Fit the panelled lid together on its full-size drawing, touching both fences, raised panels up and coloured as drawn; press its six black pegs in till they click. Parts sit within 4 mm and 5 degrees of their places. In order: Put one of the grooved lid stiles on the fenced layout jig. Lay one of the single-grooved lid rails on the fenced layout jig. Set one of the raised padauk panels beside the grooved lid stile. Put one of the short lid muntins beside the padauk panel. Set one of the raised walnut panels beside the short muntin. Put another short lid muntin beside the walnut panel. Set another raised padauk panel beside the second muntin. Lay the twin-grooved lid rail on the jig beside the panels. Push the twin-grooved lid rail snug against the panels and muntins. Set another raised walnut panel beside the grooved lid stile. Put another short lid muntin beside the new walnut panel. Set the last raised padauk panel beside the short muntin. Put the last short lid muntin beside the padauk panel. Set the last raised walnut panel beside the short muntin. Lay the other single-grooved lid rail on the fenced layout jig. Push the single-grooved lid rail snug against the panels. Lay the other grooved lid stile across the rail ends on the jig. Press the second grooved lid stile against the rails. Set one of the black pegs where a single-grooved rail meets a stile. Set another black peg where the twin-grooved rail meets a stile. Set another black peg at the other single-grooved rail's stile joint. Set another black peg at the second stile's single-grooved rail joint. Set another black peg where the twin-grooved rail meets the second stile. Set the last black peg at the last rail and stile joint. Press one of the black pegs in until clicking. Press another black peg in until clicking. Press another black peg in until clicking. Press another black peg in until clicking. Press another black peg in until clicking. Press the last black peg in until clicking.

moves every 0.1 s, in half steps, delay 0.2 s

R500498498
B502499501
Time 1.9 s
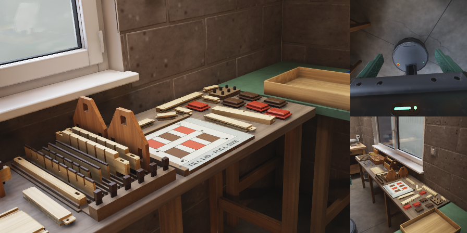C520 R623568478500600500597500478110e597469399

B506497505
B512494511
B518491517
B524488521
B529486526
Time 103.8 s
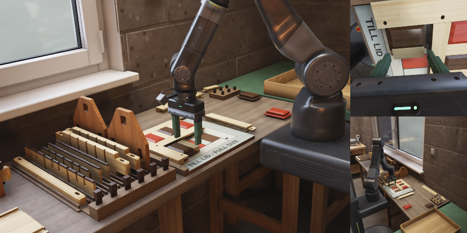C520 R497627543500600500429500571077e527484525

R582496566500498500500
R584498566
R584500566
R584500566
R582500566
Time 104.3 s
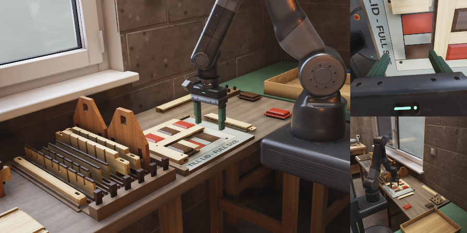C520 R517624559500600500429500570085e538478535

R582500566502498500500
R582500566
R584498566
R582498568
R582500568
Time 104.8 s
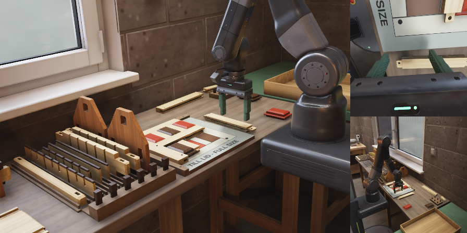C520 R539624577500600500428500569085e548477549

R582500566500498500500
R582500566
R584500566
R582500568
R582500566502498498500
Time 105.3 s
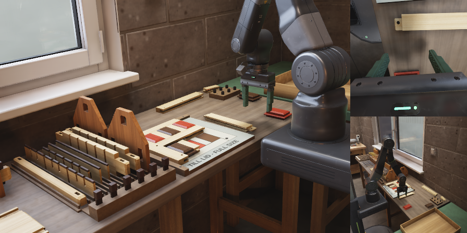C520 R562624595499600499427500569085e561478563

R575500562
R563500553
R542500536
R519498515
R504498502
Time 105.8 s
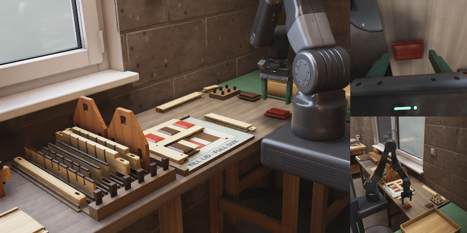C520 R581624611499600500427500568085e573480574

hold
hold
R500524498
R500546498
R500554500
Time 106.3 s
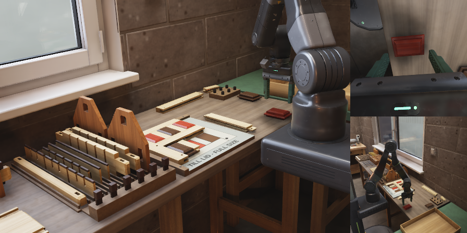C520 R582624612500600500427500568085e575480575

R500548498
R500530498
hold
hold
R500498498500500500476
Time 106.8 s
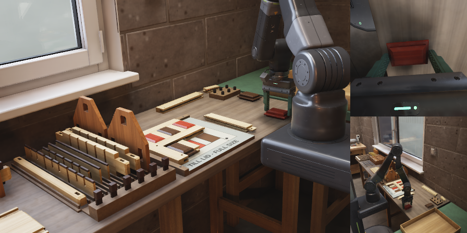C520 R582636612500600500427500568085e572489587

hold
hold
hold
hold
hold
hold
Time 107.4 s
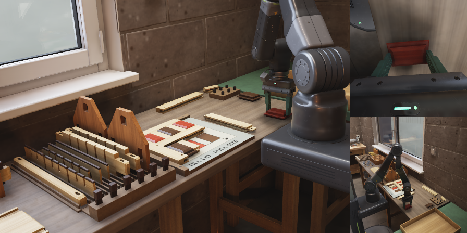C520 R582636612500600500427500568071e572489587

hold
R500466498
R494436492
R470438472
R443458453
R425478442500502500500
R418492434
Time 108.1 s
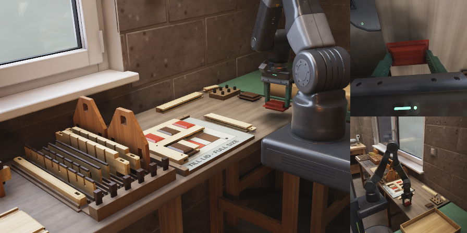C520 R580626610500600500427500568071e572481577

R416500432
R416502432
R416502434
R416500434
R418500432500502502500
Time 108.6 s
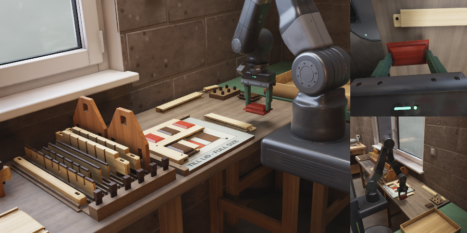C520 R558624593500600500428500569071e559478563

R416500432
R416502434498502500500
R416502434
R414502434
R416500434
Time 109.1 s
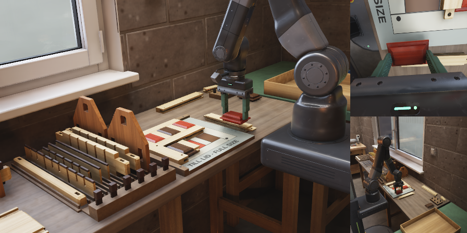C520 R536624575501600501428500570071e546477549

R416500434500502502500
R419502436
R427502444
R442500457
R469500476
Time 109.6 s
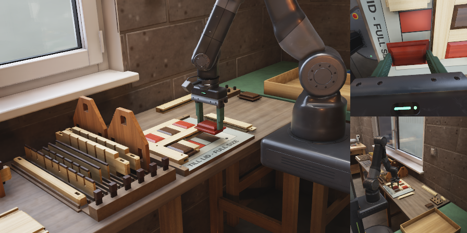C520 R513624557501600501429500571071e537479535

hold
hold
hold
hold
hold
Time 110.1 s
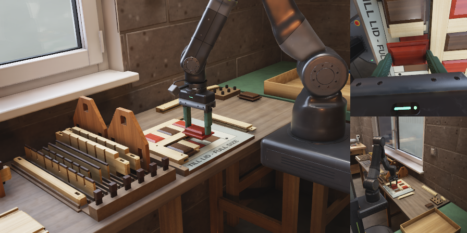C520 R505625551500600500429500571071e534480530

R502498502
hold
R502500502
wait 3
R502514500
R502530500
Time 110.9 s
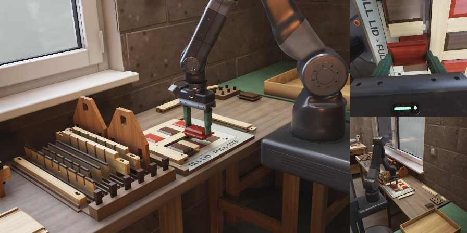C520 R505625552500600500429500571071e534481531

R502538500
R502534500
R500520496
R496506492
R491500490
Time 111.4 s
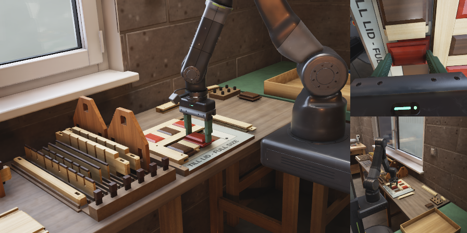C520 R505632552500600500429500571071e526485532

R491500490
R496500494
hold
hold
R502500500500500500510
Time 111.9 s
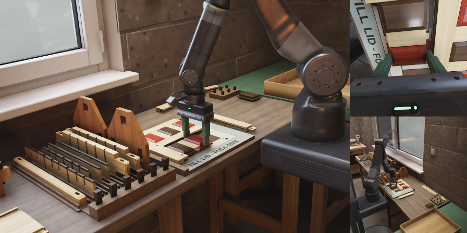C520 R503633550500600500429500571071e525486530

R502500500500500500506
hold
hold
R502494500
R502466504
R505442512500502502508
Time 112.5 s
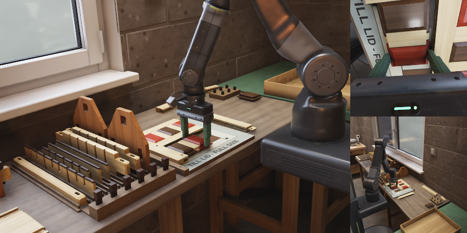C520 R503633550500600500429500571077e525486530

R508452536498512502500
R513478563498524500500
R515494587498530502500
R517498599498534502500
R519500603500536502500
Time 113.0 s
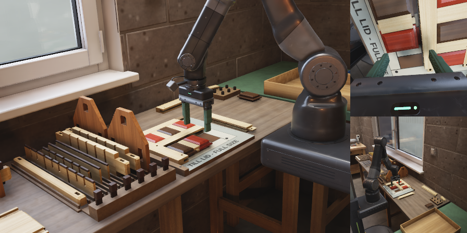C520 R505624560499600499438500579085e534481534

R518500605500536502500
R518500605500534502500
R520500605500534502500
R519500603500536502500
R519500603500536502500
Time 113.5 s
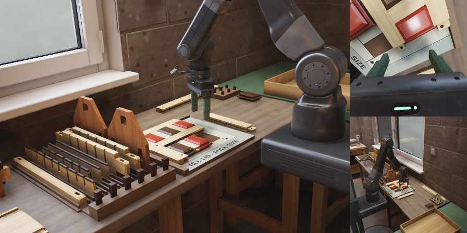C520 R510624588497600498467500594085e537483552

R517498603502536504500
R517498603502534504500
R517498603500534502500
R520500605500536502500
R520500605502536502500
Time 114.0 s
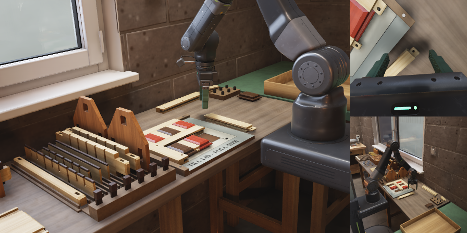C520 R514624616493600500500500600085e541488568

R519498603502534502500
R517498603502534502500
R517498603502536504500
R517498603502536504500
R517498603502534502500
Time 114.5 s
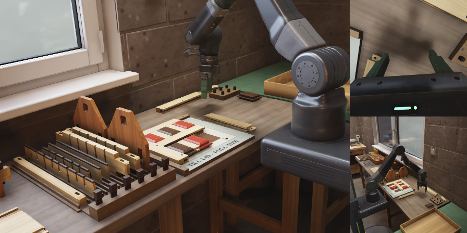C520 R519624645492600502533500595085e545496583

R517500603502534502500
R517500603502536502500
R519498603502536502500
R517498603504534502500
R517498603504534502500
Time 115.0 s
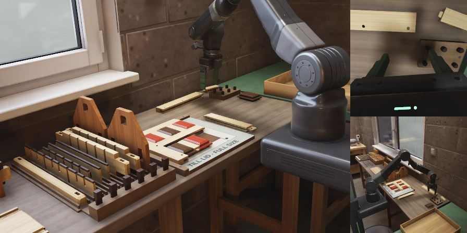C520 R524624674491599506562501578085e548508598

R517498601504534502500
R517498587502530502500
R514498569502524502500
R506498538502514500500
R503498510
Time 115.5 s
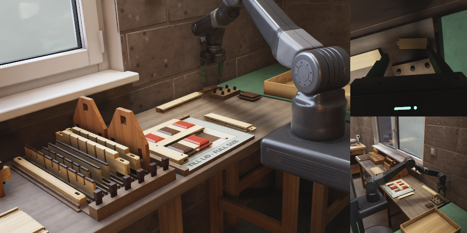C520 R529624701492599510583501556085e551525611

hold
hold
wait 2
R498498496
R498496494
hold
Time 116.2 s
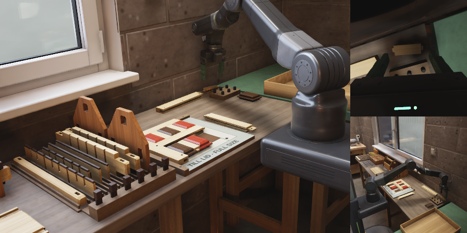C520 R530624704493599511585500553085e551529613

hold
hold
R500522496
R498546494502502500500
R496556496
R496546500
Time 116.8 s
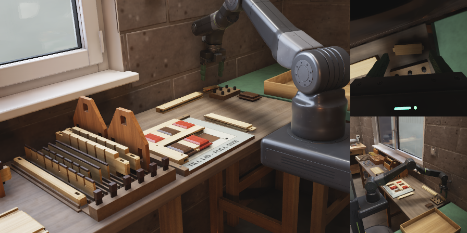C520 R529625703493599512585500553085e551530613

R498526500
hold
R500496498
R502498498500500500476
hold
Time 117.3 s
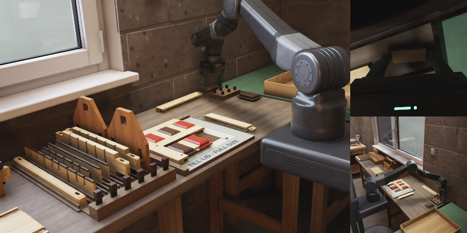C520 R529636704493599512585500552085e549535615

hold
hold
hold
hold
hold
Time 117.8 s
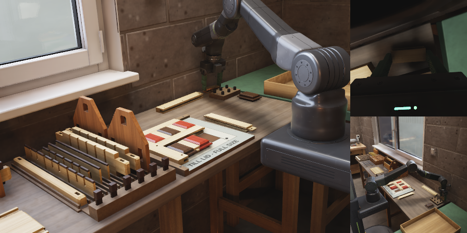C520 R529636704493599512585500552071e549535615

hold
R502464494
R503436486
R502434468500494502500
R497456448500486500500
R492476428500476500500
R487492411500468500500
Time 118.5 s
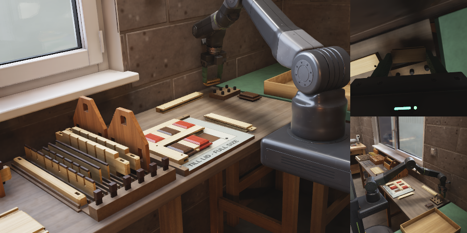C520 R529625699492599512584500555071e551527612

R487498403500464500500
R489498398500462500500
R489498396498462500500
R487500397498464500500
R487500397500464500500
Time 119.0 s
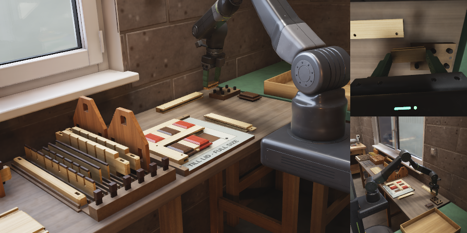C520 R526623675488599509562500578071e550509600

R487498397500464500500
R489498396500464500500
R489500396500464498500
R489500396500464500500
R487498397498464500500
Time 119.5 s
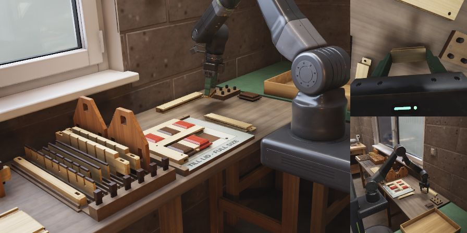C520 R522624647486599505533500595071e549497587

R489498398498464500500
R489500398500464500500
R489500398500464500500
R489500396500464500500
R489500396498464500500
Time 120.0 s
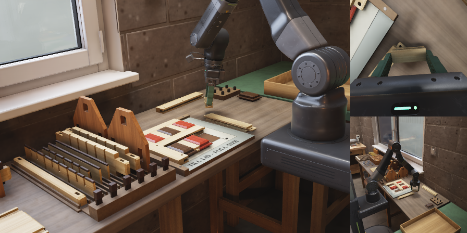C520 R519624620486599500499499600071e546488574

R489498396498464500500
R489498398500462500500
R489500398500464500500
R491500398500464500500
R491500398498464500500
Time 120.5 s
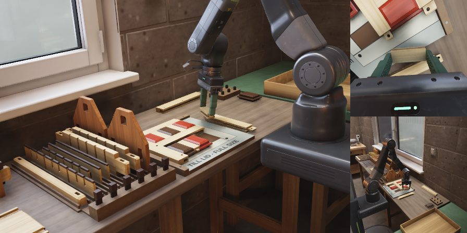C520 R515624592487599496465499594071e543483560

R491500398498464500500
R491500400498464500500
R491498412500468500500
R494498432500476500500
R498500462498486502500
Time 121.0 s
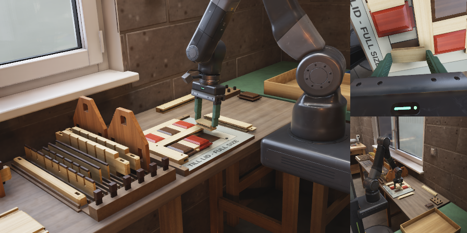C520 R512624565490599491436500577071e540480545

R499500488
hold
hold
hold
hold
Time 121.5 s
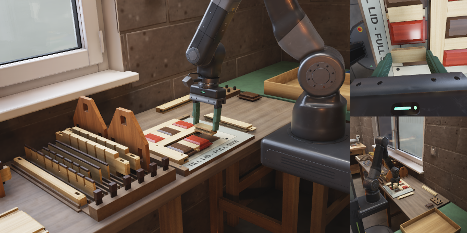C520 R511624558490599490429500571071e539479540

hold
R504500502
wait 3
R500514500
R500532500
R502538500
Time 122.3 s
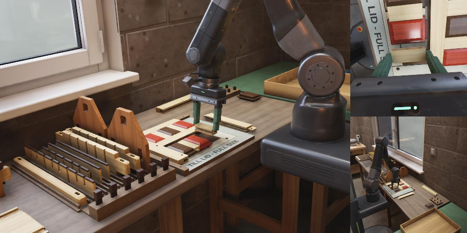C520 R512625558490599490429500571071e539479540

R502534500
R498520496
R494506492
R491500488
R491500488
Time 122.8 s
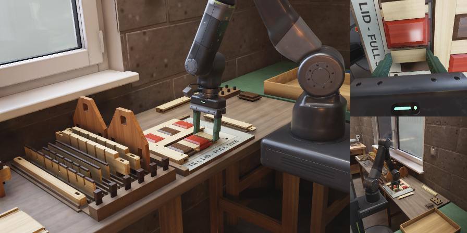C520 R511633558490599490429500571071e530485543

hold
hold
hold
R500500500500500500510
R500500500500500500506
hold
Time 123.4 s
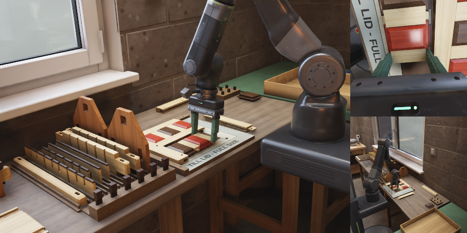C520 R510633556490599490429500571071e530485541

R502500500
R504482502
R508452508
R520444531502500500508
R537464564502502498500
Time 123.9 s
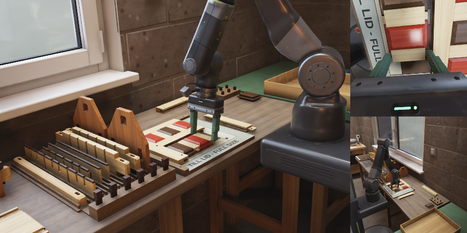C520 R510630556490599490429500571077e531484541

R547488588502502498500
R547498596502502498500
R547500596504502496500
R549500596
R549500596504502498500
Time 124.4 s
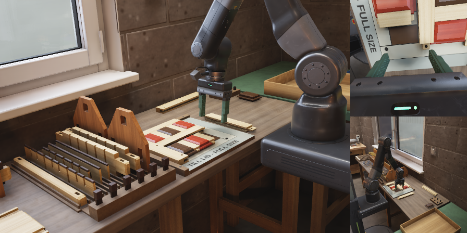C520 R520624576491599491430500572085e543479549

R549500596504502498500
R549500596504502496500
R547500596
R547500594504502498500
R547500594504502498500
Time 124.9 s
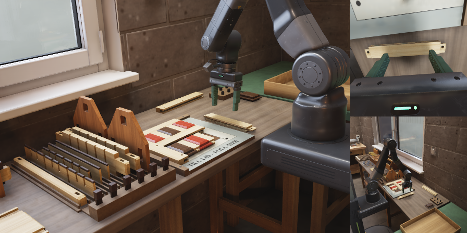C520 R533624602494600494431500573085e549482564

R549500594504502496500
R549500596504502496500
R547498594
R547498594504502498500
R547500594504502496500
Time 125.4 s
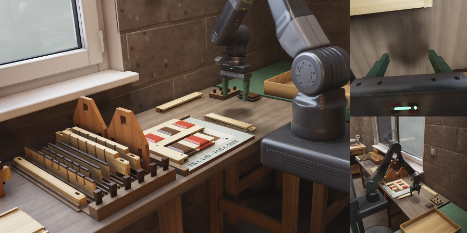C520 R546624628496600496433500574085e556487579

R547500592504502496500
R547498594504502498500
R549498594504502498500
R544498584
R536498570504500498500
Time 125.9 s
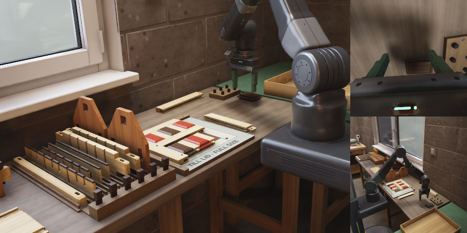C520 R559624654498600498434500575085e563495592

R525498549504500498500
R511498519
R502498502
hold
hold
